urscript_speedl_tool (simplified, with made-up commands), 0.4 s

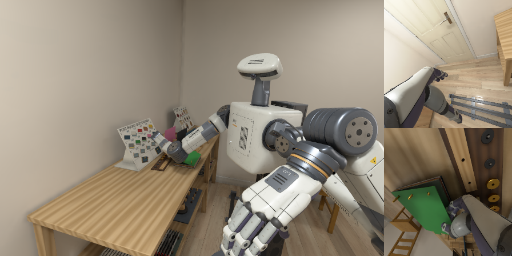R -58 538 1321, 93 17 33, -19 98 4, 11, tips 15 32 124, 23 59 125, 6 56 122, -10 41 63, -22 39 56. L 126 258 265, 0 100 0, 95 0 32, 96, tips 15 12 123, 21 -106 124, 4 -106 125, -13 -107 122, -28 -104 102. Base. Camera 590, 1 25 97, 100 -5 0

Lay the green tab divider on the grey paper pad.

right: speedl(in_tool([-0.047, 0.007, -0.019, -0.36, 0.00, 0.25]), a=5)
right: rq_move(201)
right: set_thumb([0.000, 0.000, 0.000])
right: set_index([0.001, 0.003, 0.001])
right: set_middle([0.000, 0.008, 0.004])
right: set_ring([0.000, 0.001, 0.007])
right: set_little([-0.001, 0.000, 0.008])
left: speedl(in_tool([0.000, 0.000, 0.000, 0.00, 0.00, 0.00]), a=5)
left: rq_move(0)
left: set_thumb([0.000, 0.000, 0.000])
left: set_index([0.000, 0.000, 0.000])
left: set_middle([0.000, 0.000, 0.000])
left: set_ring([0.000, 0.000, 0.000])
left: set_little([0.000, 0.000, 0.000])
set_base([0.000, 0.000, 0.000])
